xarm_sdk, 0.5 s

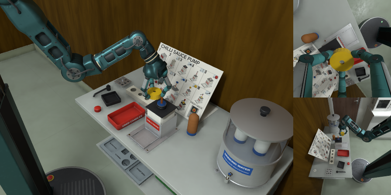R 535 -46 266, 0 0 -100, -86 52 0, 52, tips 0 -35 152, 29 17 151, -30 17 152. Base. Camera 310 -855 907, 18 76 -62, 97 -23 1
arm.set_servo_cartesian([535.5, -46.4, 265.6, 180.0, 0.1, -121.0])
arm.set_gripper_position(301)
arm.move_thumb(0.0, -34.6, 151.7)
arm.move_index(29.3, 16.9, 151.2)
arm.move_middle(-30.2, 17.4, 151.5)
base.move(0.0, 0.0, 0.0)

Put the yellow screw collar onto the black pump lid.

arm.set_servo_cartesian([581.6, -5.3, 263.4, 179.9, 0.4, -115.4])
arm.set_gripper_position(217)
arm.move_thumb(0.0, -4.5, 138.2)
arm.move_index(-7.7, -1.1, 131.2)
arm.move_middle(6.9, -3.6, 129.5)
